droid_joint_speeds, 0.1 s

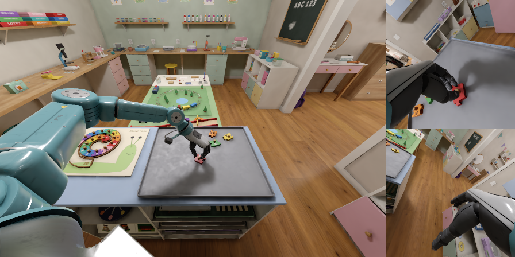R joints 88 122 -43 121 111 -78 8, 311 -481 352, 0 0 -100, 100 0 0, 96, tips 15 -12 123, 21 106 124, 4 106 125. L joints 96 55 -105 99 107 -40 -39, 512 200 50, 0 0 -100, -33 94 0, 12, tips 16 -33 124, 24 -60 126, 6 -61 126. Torso joints 226. Base. Head 29 41. Camera 176 41 529, 66 37 -65, 49 -87 0

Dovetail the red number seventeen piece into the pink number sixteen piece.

[0.00, 0.00, -0.01, -0.01, 0.00, 0.00, -0.01, 0.00, 0.000, 0.000, 0.000, 0.000, 0.000, 0.000, 0.000, 0.000, 0.000, -0.12, -0.02, 0.00, -0.05, -0.02, 0.08, -0.07, 0.97, -0.009, -0.004, -0.001, 0.000, 0.017, 0.000, 0.000, 0.015, -0.001, 0.000, 0.000, 0.000, 0.00, 0.00, 0.00]
